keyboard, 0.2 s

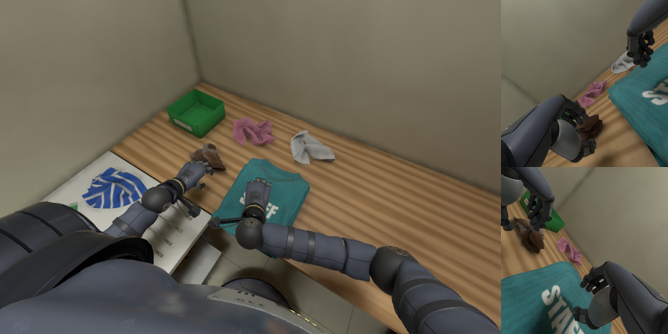R 18 618 319, 15 91 39, 4 -40 92, 36, tips 15 21 124, 21 72 125, 4 72 125, -12 73 122, -28 74 109. L -163 617 385, 14 91 39, -46 41 -79, 35, tips 15 -22 124, 21 -72 126, 4 -72 125, -12 -72 122, -27 -75 109. Base. Head 20 54. Camera 749, 0 81 58, 100 0 0

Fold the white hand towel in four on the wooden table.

B 49 0 -0.1
